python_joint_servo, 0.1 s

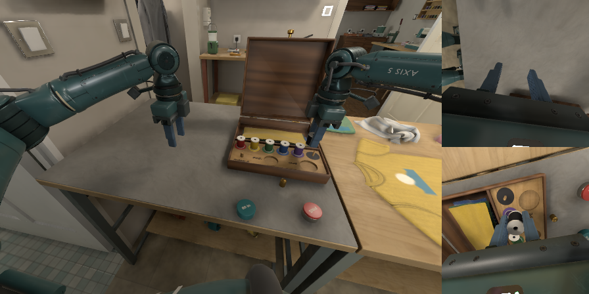R joints 112 24 -113 68 -66 85 128, 568 -167 105, 0 1 -100, -100 0 0, 26. L joints 93 45 -77 94 93 -106 -41, 485 229 115, 0 1 -100, 100 -1 0, 49. Torso joints 254. Base. Head 12 38. Camera 114 18 394, 77 16 -61, 21 -98 0
right.servo_j([1.948, 0.425, -1.971, 1.181, -1.154, 1.491, 2.236])
right.gripper.move(0.026)
left.servo_j([1.623, 0.784, -1.344, 1.639, 1.621, -1.842, -0.719])
left.gripper.move(0.049)
torso.move(0.254)
base.move(0.000, 0.000, 0.000)
head.move(0.208, 0.662)

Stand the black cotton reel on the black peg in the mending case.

right.servo_j([1.929, 0.434, -1.975, 1.128, -1.163, 1.494, 2.182])
right.gripper.move(0.023)
